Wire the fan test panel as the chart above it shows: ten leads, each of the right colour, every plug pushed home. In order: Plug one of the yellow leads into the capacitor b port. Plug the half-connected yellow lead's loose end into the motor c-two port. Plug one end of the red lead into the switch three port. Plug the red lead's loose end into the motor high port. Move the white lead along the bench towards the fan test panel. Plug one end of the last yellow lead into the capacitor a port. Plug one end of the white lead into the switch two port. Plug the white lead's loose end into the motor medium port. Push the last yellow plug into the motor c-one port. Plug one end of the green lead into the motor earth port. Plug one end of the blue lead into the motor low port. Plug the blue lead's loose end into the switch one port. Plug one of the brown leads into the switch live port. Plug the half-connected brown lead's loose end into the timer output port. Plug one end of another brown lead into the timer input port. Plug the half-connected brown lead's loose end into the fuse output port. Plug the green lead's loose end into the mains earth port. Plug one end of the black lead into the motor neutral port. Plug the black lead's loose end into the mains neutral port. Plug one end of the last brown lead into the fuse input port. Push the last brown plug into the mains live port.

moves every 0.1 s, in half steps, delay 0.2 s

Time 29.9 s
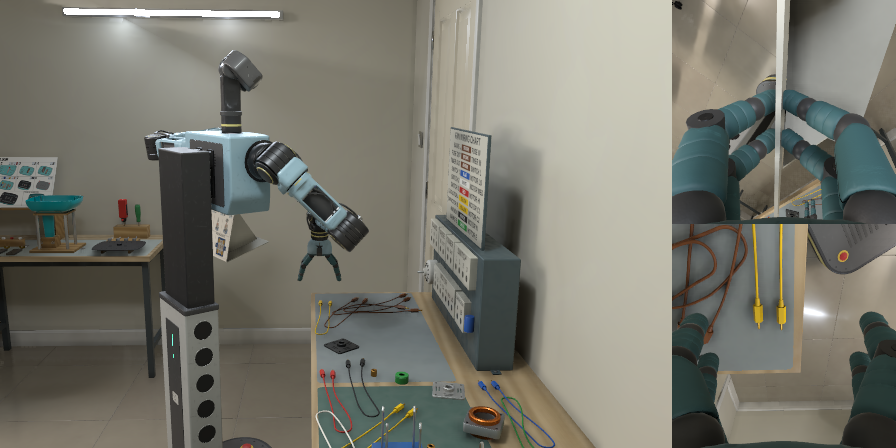C512 R491644742500600508400500497112t519436631i519565631m481565631r481435631e514588664 L387583842480597485578525557000t518504629i519491629m481490630r481502629e340541802

R498594495t500511500i500489500m500489500r500511500
R500596496t500511500i500489500m500489500r500511500
R500582496t500511495i500489496m500489496r500511496
R500554496501500498500t500511488i500489491m500489491r500511491
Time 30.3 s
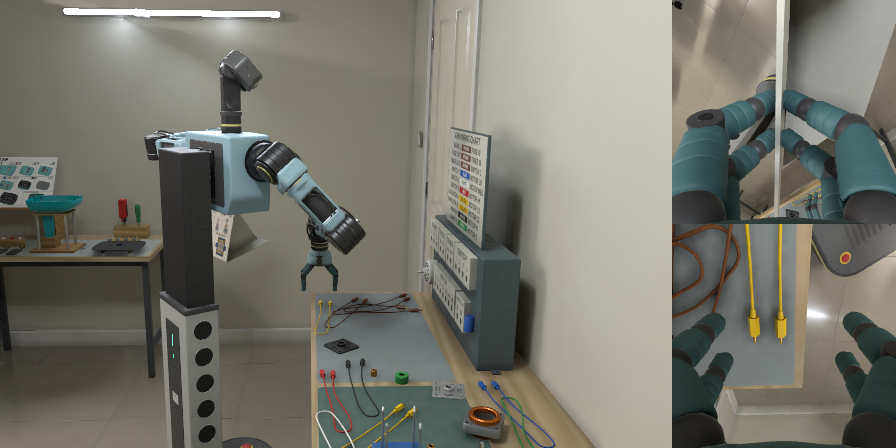C512 R491657742499600508400500497083t519451631i519550631m481550631r481450631e511591665 L387583842480597485578525557000t518504629i519491629m481490630r481503629e340541802

Rt500516483i500486485m500486485r500514485
Rt500514485i500485484m500485484r500515484
Rt500511489i500488487m500488487r500512487
Rt500507493i500491490m500491490r500509490
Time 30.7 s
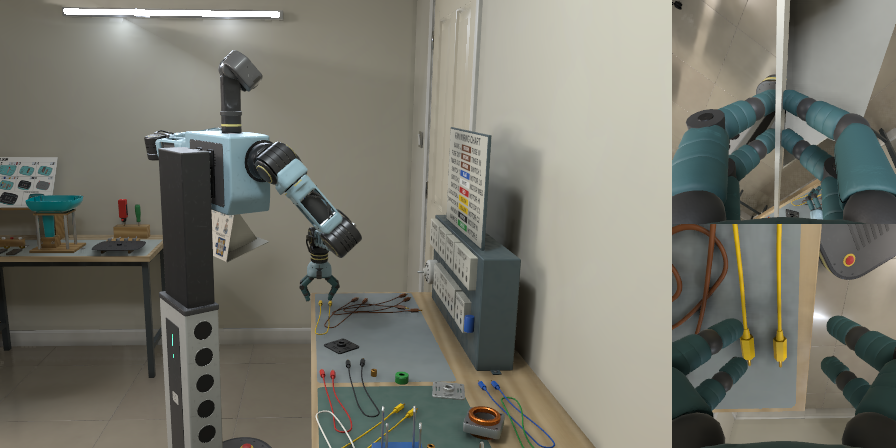C512 R491664742500600508400500497048t519469615i519534619m481534619r481466619e509592665 L387583842480597485578525557000t518504629i519491629m481490630r481503629e340541802

Rt500502497i500497496m500497496r500503496
Rt500502499i500498498m500498498r500502498
Ri500499499m500499499r500501499
R501508498
R503518499t500505500i500490499m500490499r500510499
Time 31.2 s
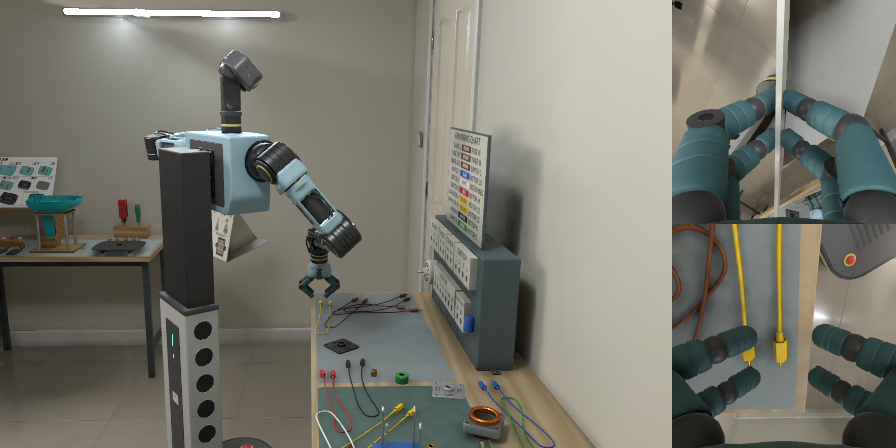C512 R491664742500600508400500497034t519476609i519526610m481526610r481474610e509592665 L387583842480597485578525557000t518504629i519491629m481490630r481503629e340541802

R504528500t500505500i500490499m500490499r500510499
R506534500502502501500t500505500i500495499m500495499r500505499
R504538500t500505500i500496500m500496500r500504500
R503538499t500506497i500492495m500492495r500508495
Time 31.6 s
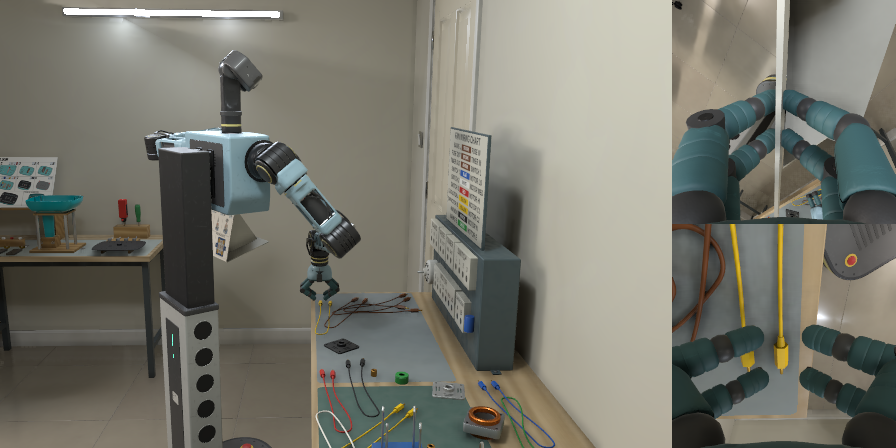C512 R492668742500600508400500497021t519481609i519518609m481518609r481482609e508593666 L387583842480597485578525557000t518504629i519491629m481490630r481503629e340541802

R501532498t500501500i500499500m500499500r500501500
R501526498500500500500t500501500i500500501m500500501r500500501
R501516496i500502502m500502502r500498502
hold
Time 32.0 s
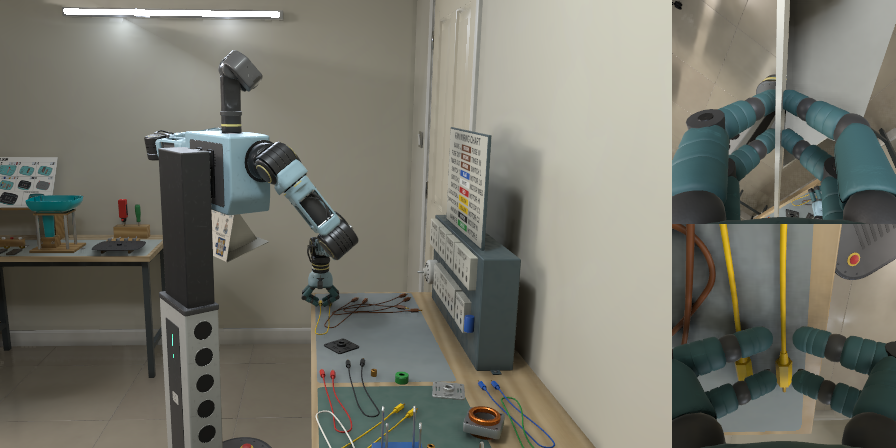C512 R492673743500600508400500498014t519485609i519515608m481515608r481485608e507594667 L387583842480597485578525557000t518504629i519491629m481490630r481503629e340541802

hold
R499500497
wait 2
R501500498
R501502498
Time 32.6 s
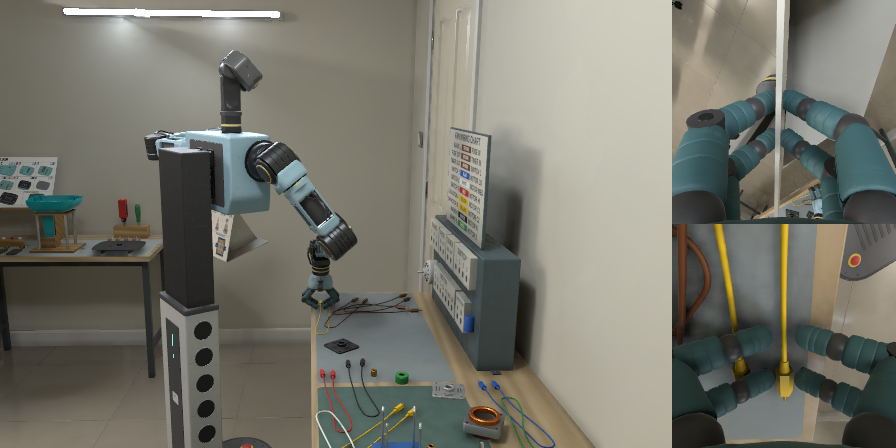C512 R492675742500600508400500498014t519485609i519515609m481515609r481485609e506595667 L387583842480597485578525557000t518504629i519491629m481490630r481503629e340541802

hold
hold
Lt501483490m499538467
Rt500499501
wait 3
Rt500504501i500496501m500495500r500505500
hold
Rt500505500i500495500m500495500r500505500
Rt500505500i500495500m500495500r500505500
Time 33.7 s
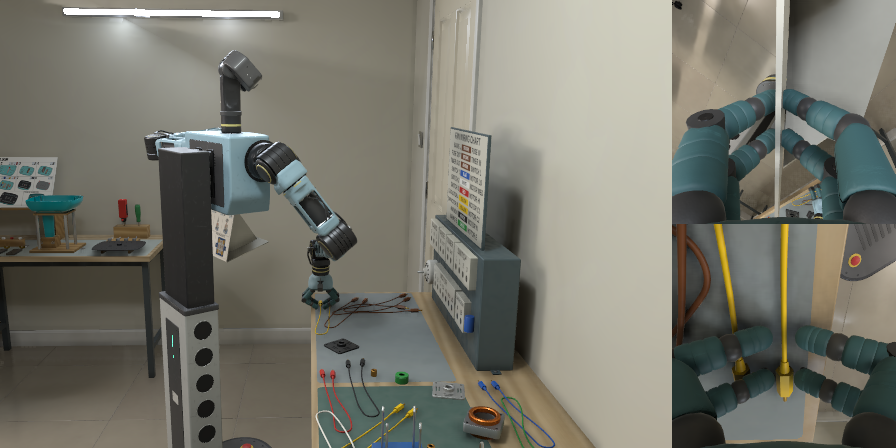C512 R492675743500600508400500498011t519487609i519514609m481513609r481487609e506595667 L387583842480597485578525557000t519504629i519491629m481491630r481503629e340541802

Rt500505500i500495500m500501500r500499500
Rt500505500i500495500
Rt500505500i500495500m500501499r500499499
R499502497t500505500i500495500
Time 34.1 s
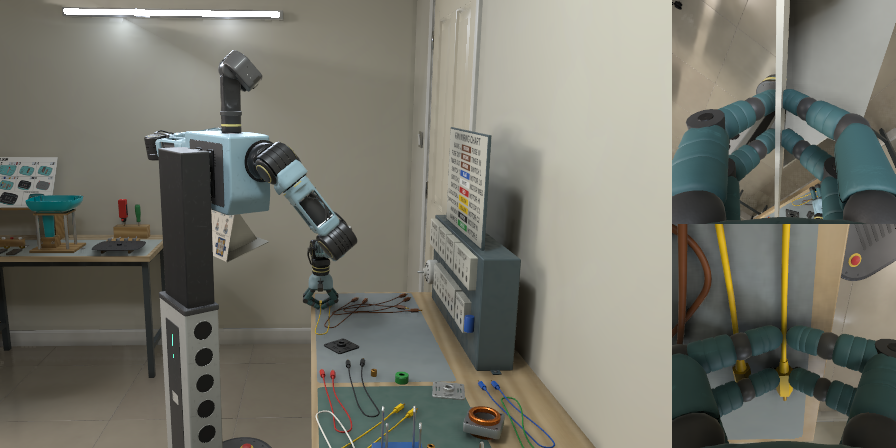C512 R492674743500600508400500498000t519493609i519508609m481512610r481488610e506595667 L387583842480597485578525557000t519504629i519491629m481491630r481503629e340541802

Rt500501500i500499500
Rt500503497i500495496m500495497r500505497
Rt500504496i500493495m500494497r500506497
Ri500494496
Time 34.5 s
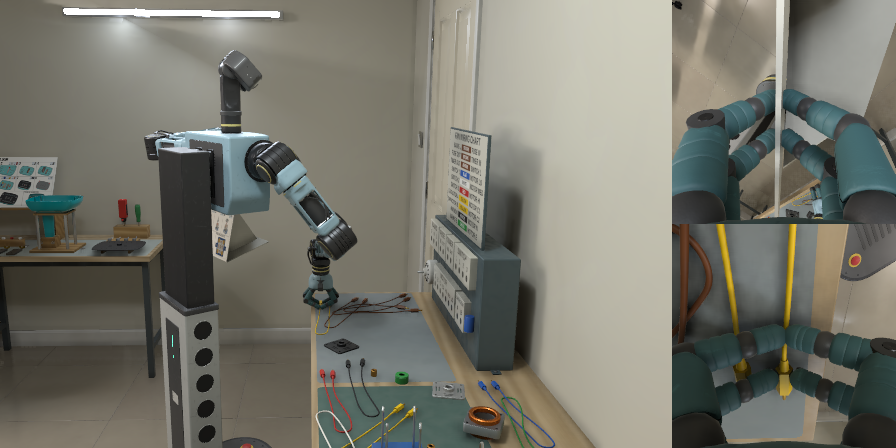C512 R492674743500600508400500498000t519494610i519508610m481512609r481488609e506595667 L387583842480597485578525557000t519504629i519491629m481491630r481503629e340541802

Ri500495497m500497499r500503499
Rm500496498r500504498
Rm500497498
Rt500503498r500503499
Rt500504497i500494496r500504498
R499498497m500496498
R499492497t500503498i500495497m500497499r500503499
R503478493500502500500t500504497m500497498r500504498 Lt500483490r500468476
R507464486500504500500i500494496m500496497 L500496496
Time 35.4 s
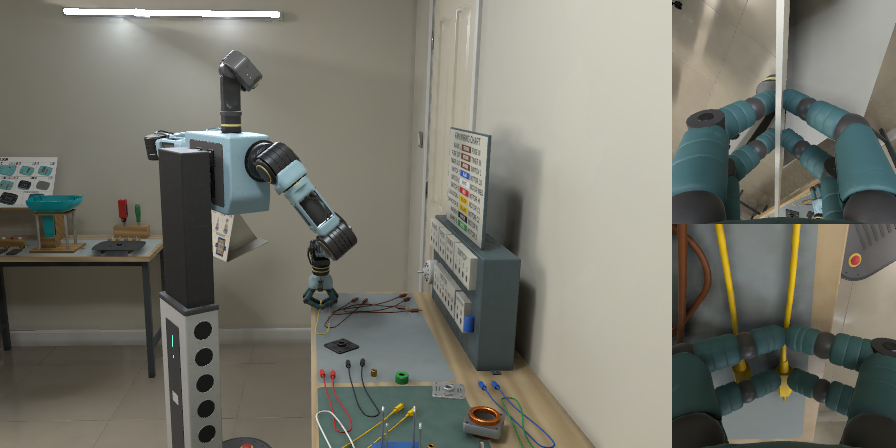C512 R492674743500600508400500497000t519494609i519507609m481510608r481490608e506595667 L387583842480597485578525557000t519504629i519491629m481491630r481503629e340541802

R512450474500506500500t500505497i500493496m500495497r500505497
R517442461502508501500t500505496i500492495m500494496r500505496
R522438453502510501500i500492494r500506496
R527436446502510501500t500506496i500491494
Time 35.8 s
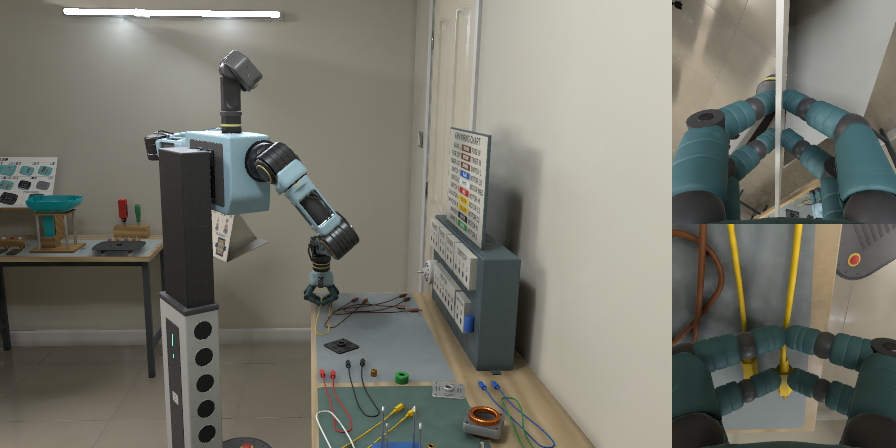C512 R493669741500600508400500500000t519494609i519507609m481510608r481490609e509593663 L387583842480597485578525557000t519504629i519491629m481491630r481503629e340541802

R531432439500510500500t500506495i500491493m500493495r500507495
R536428432500512500500i500490493m500492494r500508494
R545422421502514501500t500507495i500490492
R551418408502516501500
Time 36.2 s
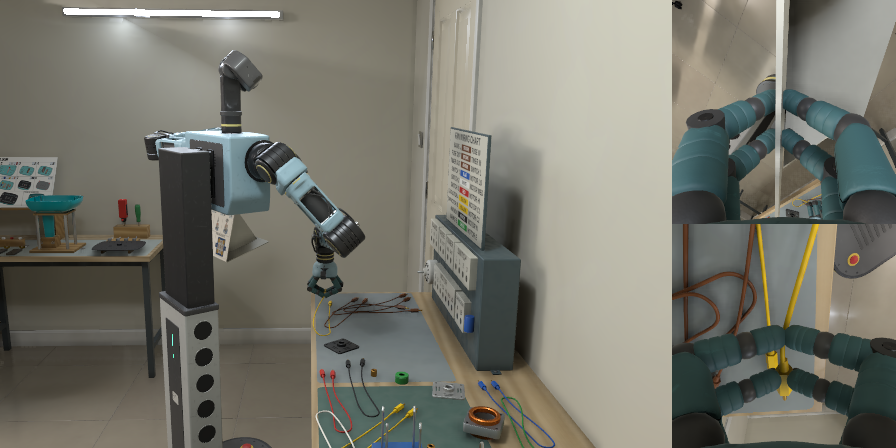C512 R498658732500600509400500505000t519494609i519507609m481510608r481490608e513587652 L387583842480597485578525557000t519504629i519491629m481491630r481503629e340541802

R561416395503518499500
R566414386503518499500
R571414379504520500500
R573414373504520500500
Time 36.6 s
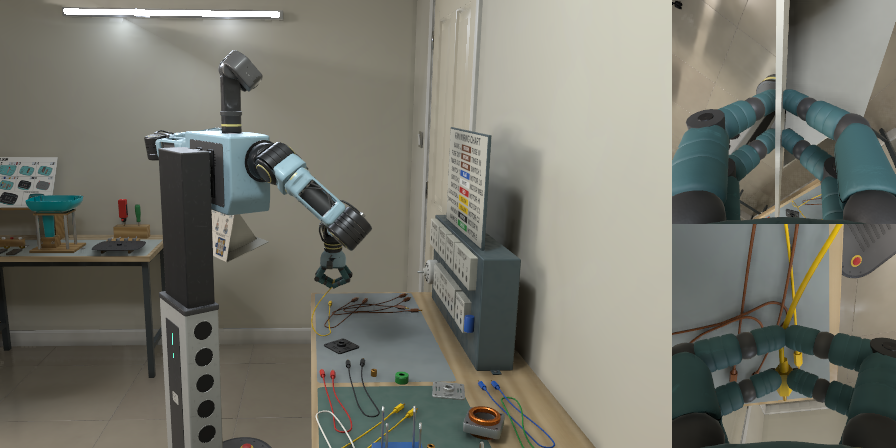C512 R506645718502599511401500514000t519495609i519507609m481510608r481490608e516575635 L387583842480597485578525557000t519504629i519491629m481491630r481503629e340541802

R575414372504520500500
R576414370504520500500
R575414372507520498500m500492494
R576410377507522498500e420330430
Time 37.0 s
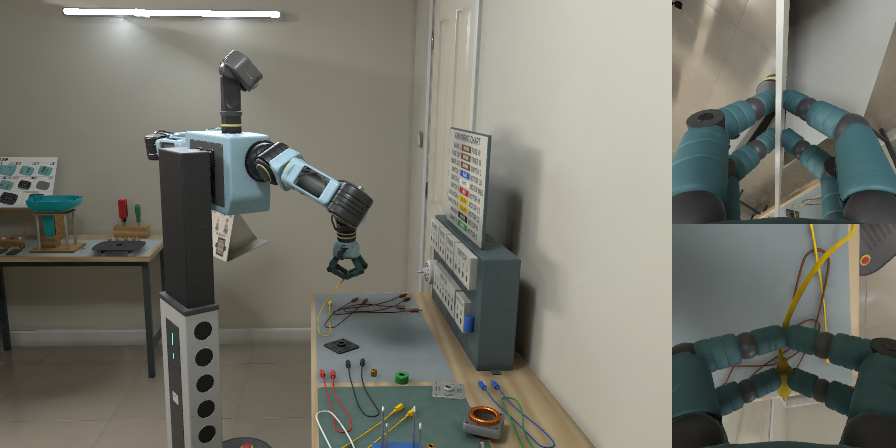C512 R518632699503599513403500525000t519495609i519507609m481510608r481490608e512551616 L387583842480597485578525557000t519504629i519491629m481491630r481503629e340541802

R573404384508522496500
R569396395510522497500
R562390408510520495500
R558382419510520495500
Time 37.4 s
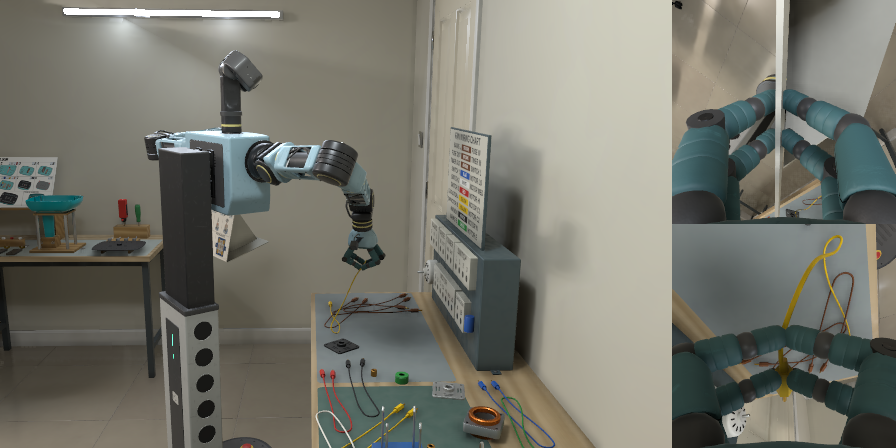C512 R530618680506598517407500536000t519495609i519507609m481509608r481490608e499526607 L388583842480597485578525557000t519504629i519491629m481491630r481503629e340541802

R554374428511520493500
R549366437513520494500
R543358448513520494500e420478485
R537352458513520494500e434490488
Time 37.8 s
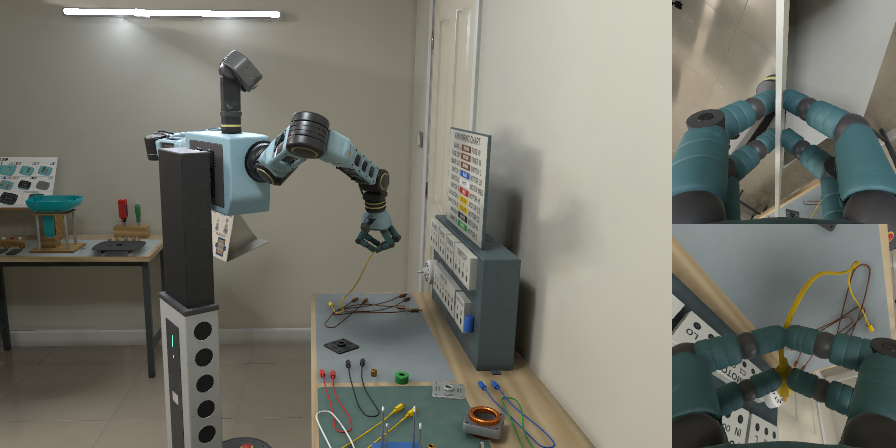C512 R539599667511597521411500546000t519495609i519507609m481509608r481490608e483514604 L387583842480597485578525557000t519504629i519491629m481491630r481503629e340541802

R531344473513520494500e450498490
R526340486514520492500
R523334500514518492500
R517334511512518492500
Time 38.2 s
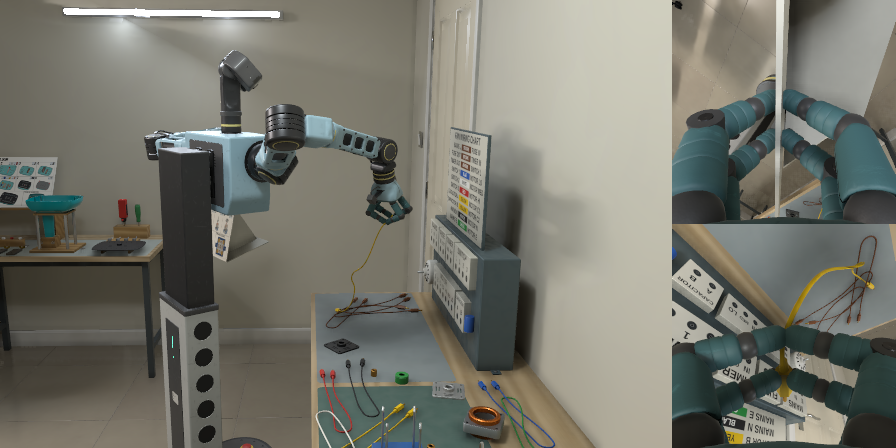C512 R545575661518595526417500556000t519495609i519507609m481509608r481490608e474513602 L387583842480597485578525557000t519504629i519491629m481491630r481503629e340541802

R508342524512518492500
R496358539511516493500
R488380549511514493500
R486398548508512495500
